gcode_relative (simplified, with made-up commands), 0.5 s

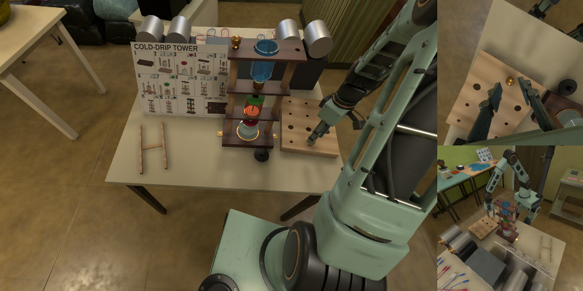R 479 -63 94, 0 0 -100, -82 57 0, 43. Base. Camera -16 156 695, 49 16 -86, 32 -95 0

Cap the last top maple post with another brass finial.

G91 G1 X0.1 Y0.0 Z-15.6 A0.0 B0.0 C-0.5 S43.4
